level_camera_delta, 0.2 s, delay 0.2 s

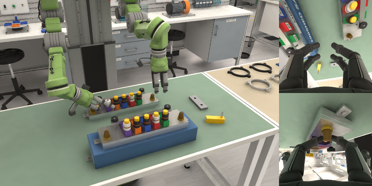R -190 618 921, 46 68 57, -78 0 63, 15, tips 19 -11 145, 18 20 148, -18 103 128, -18 -104 127. L 87 515 891, 7 100 0, -8 0 100, 29, tips 19 22 147, 18 -23 146, -18 -22 146, -18 23 147. Base. Camera 680, 0 52 85, 100 0 0

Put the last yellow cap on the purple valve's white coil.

R499467499500500500485t500503499i503496498m500500500 L500500500500500500499t500500500i500500500m500500500r500500500 B500500500
